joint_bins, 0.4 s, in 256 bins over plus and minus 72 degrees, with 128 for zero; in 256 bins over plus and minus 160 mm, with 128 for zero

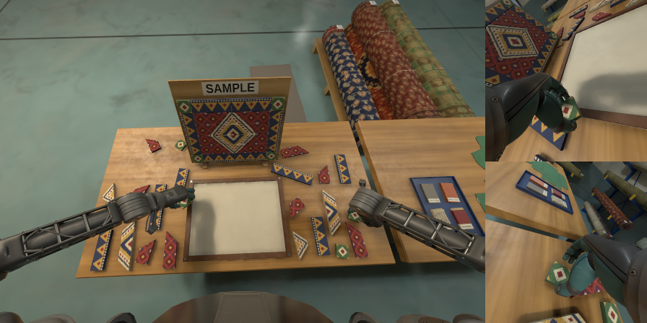R joints 15 85 -62 120 45 -89 163, 253 -498 838, 0 0 -100, -42 -91 0, 55, tips 15 11 124, 24 82 125, 6 82 125, -10 40 66. L joints 39 83 -86 131 44 -28 12, 310 247 860, -4 5 -100, -63 78 7, 45, tips 15 -16 124, 24 -76 125, 6 -76 125, -10 -43 56. Torso joints 429. Base. Head 0 69. Camera 216 0 1567, 36 0 -93, 0 -100 0

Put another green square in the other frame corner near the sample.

128 128 128 128 128 128 128 149 128 128 128 128 128 128 128 128 128 128 128 128 141 116 127 114 189 111 39 79 128 128 128 128 128 128 128 128 128 128 128 128 128 128 128 128 128 128
